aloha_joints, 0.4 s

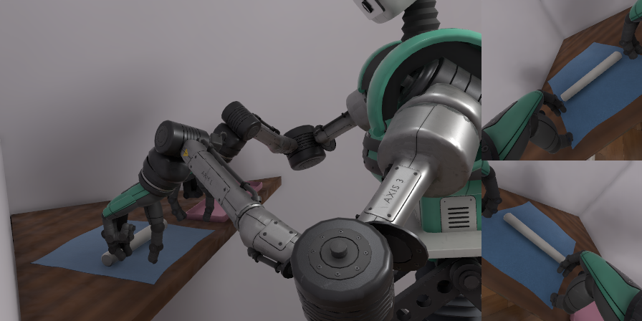R joints 58 25 -62 116 24 -103 71, 469 -24 919, -1 0 -100, 99 -11 -1, 40, tips 15 19 124, 24 74 125, 6 74 125, -10 40 66, -21 39 59. L joints 39 51 -34 120 43 -79 34, 500 190 922, -1 -1 -100, -98 20 1, 40, tips 15 -19 124, 24 -74 125, 6 -75 125, -10 -40 66, -21 -39 60. Torso joints 252. Base. Camera 178 890 1234, 20 -96 -21, -98 -20 -2
[0.685, 0.895, -0.586, 2.097, 0.759, -1.380, 0.597, 0.42, 0.015, -0.019, 0.124, 0.024, -0.074, 0.125, 0.006, -0.075, 0.125, -0.010, -0.040, 0.066, -0.021, -0.039, 0.060, 1.009, 0.442, -1.080, 2.025, 0.412, -1.797, 1.236, 0.42, 0.015, 0.019, 0.124, 0.024, 0.074, 0.125, 0.006, 0.074, 0.125, -0.010, 0.040, 0.066, -0.021, 0.039, 0.059, 0.252, 0.000, 0.000, 0.000]

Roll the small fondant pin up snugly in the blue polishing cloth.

[0.636, 0.890, -0.609, 2.072, 0.710, -1.316, 0.596, 0.42, 0.015, -0.019, 0.124, 0.024, -0.074, 0.125, 0.007, -0.075, 0.125, -0.010, -0.040, 0.067, -0.021, -0.040, 0.060, 0.971, 0.443, -1.114, 2.003, 0.365, -1.748, 1.251, 0.42, 0.014, 0.018, 0.124, 0.024, 0.074, 0.125, 0.006, 0.074, 0.125, -0.010, 0.040, 0.066, -0.021, 0.039, 0.059, 0.252, 0.000, 0.000, 0.000]
